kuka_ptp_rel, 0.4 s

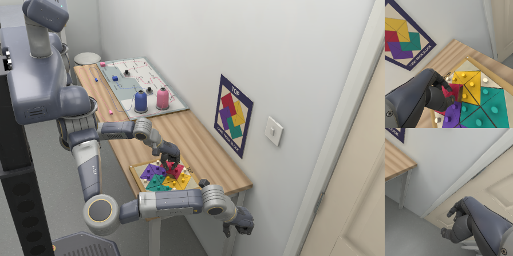R joints 87 69 -79 71 80 -58 -23, 476 -559 143, 0 0 -100, 100 0 0, 18, tips 15 24 125, 15 70 126, 7 43 74, -10 40 66, -22 39 60. L joints -73 28 35 82 -34 -73 30, 447 -114 58, 0 0 -100, -99 14 0, 1, tips 15 -35 124, 16 -59 124, 6 -44 66, -10 -41 59, -21 -40 54. Torso joints 661. Base. Camera -54 -1153 1094, 40 71 -58, 89 -44 8

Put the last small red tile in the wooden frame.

R: GRIP(17.7)
L: PTP_REL {A1 0.05, A2 -1.08, A3 0.11, A4 -1.71, A5 0.10, A6 2.56, A7 2.15}
L: GRIP(0.0)
